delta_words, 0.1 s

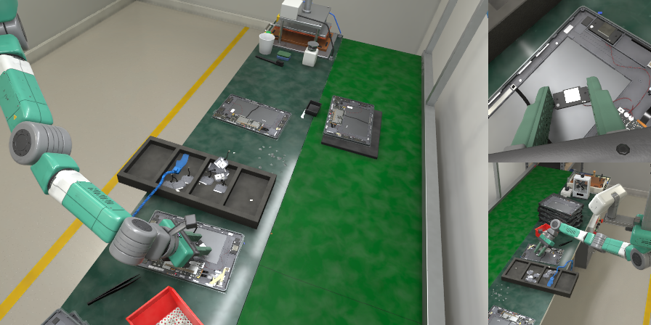R -47 789 481, 57 70 42, 60 0 -80, 36. Base. Camera 807, 6 71 70, 100 -8 0

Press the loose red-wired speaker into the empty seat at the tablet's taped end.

R down 1 tipaway 0 close 4 B500500500
